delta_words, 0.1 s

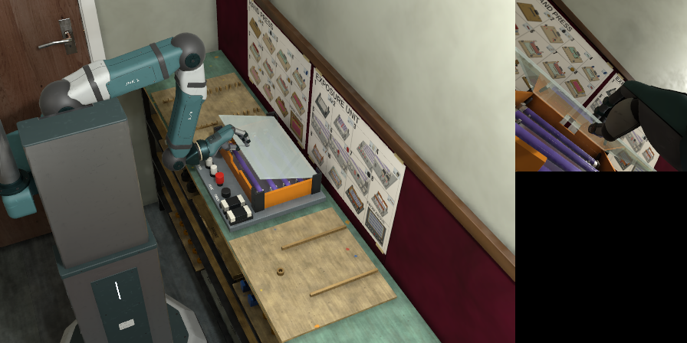R -36 1245 1469, 75 58 32, 53 -81 25, 2, tips 15 28 125, 22 45 123, 5 45 122. Base. Camera 2225, 0 68 73, 100 0 0

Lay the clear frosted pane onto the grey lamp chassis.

R right 1 down 3 tipaway 0 open 7t500496500i500505501m500505501 B500500500
